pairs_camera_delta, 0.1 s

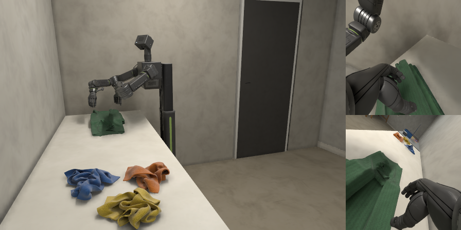R -683 -84 2095, 2 97 24, 11 24 -96, 56, tips 12 5 104, 18 74 106, 3 74 105, -11 74 102, -23 76 91. L -477 -103 2154, 1 97 24, 42 21 -88, 57, tips 13 -5 105, 18 -74 106, 3 -74 105, -11 -74 102, -24 -76 92. Base. Camera 1372, -2 -97 -24

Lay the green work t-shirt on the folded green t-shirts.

R: position x=-1 y=-1 z=+3 rotation rx=-0.1 ry=+0.0 rz=+0.0 grip=+1 thumb thumb_x=+0 thumb_y=+0 thumb_z=+0 index index_x=+0 index_y=+0 index_z=+0 middle middle_x=+0 middle_y=+0 middle_z=+0 ring ring_x=+0 ring_y=-1 ring_z=+0 little little_x=+0 little_y=+0 little_z=+0 | L: position x=-1 y=-1 z=+3 rotation rx=-0.2 ry=+0.0 rz=+0.0 grip=+1 thumb thumb_x=+0 thumb_y=+0 thumb_z=+0 index index_x=+0 index_y=+0 index_z=+0 middle middle_x=+0 middle_y=+0 middle_z=+0 ring ring_x=+0 ring_y=+0 ring_z=+0 little little_x=+0 little_y=+0 little_z=+0 | base forward=+0 left=+11 turn_left=+0.0
